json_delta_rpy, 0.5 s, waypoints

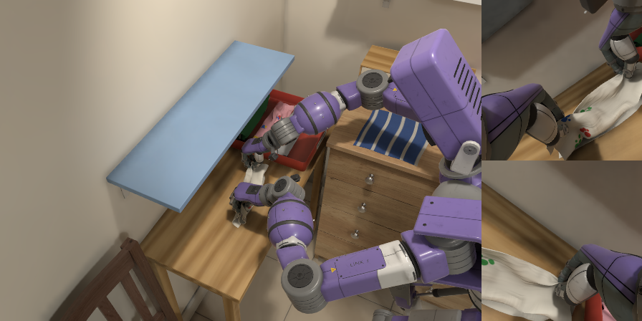R 684 -59 36, 0 1 -100, 100 3 0, 0, tips 17 45 121, 20 60 126, 4 56 125, -12 52 122. L 626 113 60, 25 0 -97, -97 -3 -25, 0, tips 17 -45 121, 19 -59 125, 4 -56 125, -12 -52 122. Base. Camera 190 826 1168, 35 -58 -73, -88 -48 -4

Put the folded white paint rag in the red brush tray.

{"right": {"position": {"x": -4.8, "y": -2.0, "z": 4.0}, "rotation": {"roll": 0.0, "pitch": -0.5, "yaw": 0.0}, "thumb": {"thumb_x": 1.1, "thumb_y": 18.8, "thumb_z": -9.2}, "index": {"index_x": -0.3, "index_y": -18.4, "index_z": -7.2}, "middle": {"middle_x": 0.3, "middle_y": -6.4, "middle_z": -3.5}, "ring": {"ring_x": 0.0, "ring_y": -0.1, "ring_z": 0.0}}, "left": {"position": {"x": -1.5, "y": 1.0, "z": -2.6}, "rotation": {"roll": 0.0, "pitch": 0.9, "yaw": 0.0}, "thumb": {"thumb_x": 1.8, "thumb_y": -18.4, "thumb_z": -9.1}, "index": {"index_x": 0.2, "index_y": 17.0, "index_z": -6.9}, "middle": {"middle_x": 0.3, "middle_y": 6.8, "middle_z": -3.7}, "ring": {"ring_x": 0.0, "ring_y": 0.1, "ring_z": 0.0}}}
